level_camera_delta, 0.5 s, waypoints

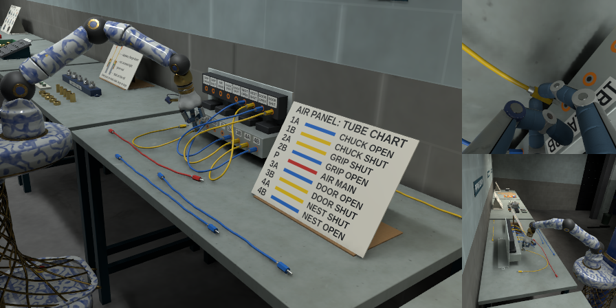R -120 537 1682, 22 96 15, 78 -26 57, 17, tips 0 28 101, 11 1 144, -11 1 143. Base. Camera 609, 1 36 93, 100 -2 0

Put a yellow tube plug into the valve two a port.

R512500509496500505499t500500500i480497487m521497487 B500500500
